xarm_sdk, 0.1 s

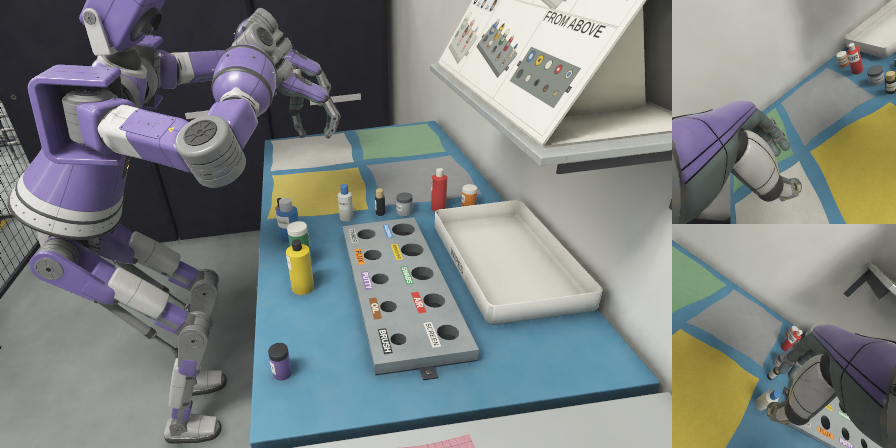R 512 -118 213, 0 -1 -100, 100 -3 0, 41, tips 15 20 124, 21 75 125, 4 76 125, -12 75 122. L 515 116 210, 0 1 -100, -100 4 0, 40, tips 15 -20 124, 21 -74 125, 4 -75 125, -12 -75 122. Base. Camera 482 -1158 597, 5 85 -52, 99 -10 -8
right.set_servo_cartesian([511.6, -118.3, 213.1, -179.8, 0.4, 88.0])
right.set_gripper_position(361)
right.move_thumb(15.2, 19.8, 124.2)
right.move_index(21.0, 74.9, 125.4)
right.move_middle(4.1, 76.2, 125.2)
right.move_ring(-12.4, 74.9, 121.8)
left.set_servo_cartesian([515.5, 115.9, 209.6, -179.9, 0.3, -92.1])
left.set_gripper_position(351)
left.move_thumb(15.4, -19.6, 124.2)
left.move_index(20.9, -73.8, 125.5)
left.move_middle(4.1, -74.5, 125.2)
left.move_ring(-12.4, -74.9, 121.7)
base.move(0.0, 0.0, 0.0)

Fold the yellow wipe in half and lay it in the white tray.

right.set_servo_cartesian([506.2, -103.3, 185.1, -179.9, 0.1, 87.5])
right.set_gripper_position(330)
right.move_thumb(15.3, 19.5, 124.1)
right.move_index(20.9, 73.4, 125.4)
right.move_middle(4.1, 74.3, 125.2)
right.move_ring(-12.5, 74.7, 121.7)
left.set_servo_cartesian([513.1, 98.9, 183.3, -179.9, 0.2, -92.1])
left.set_gripper_position(147)
left.move_thumb(16.0, -30.2, 122.1)
left.move_index(20.9, -68.6, 124.4)
left.move_middle(4.1, -72.3, 124.5)
left.move_ring(-12.4, -74.6, 121.6)
base.move(0.0, -0.1, 0.0)
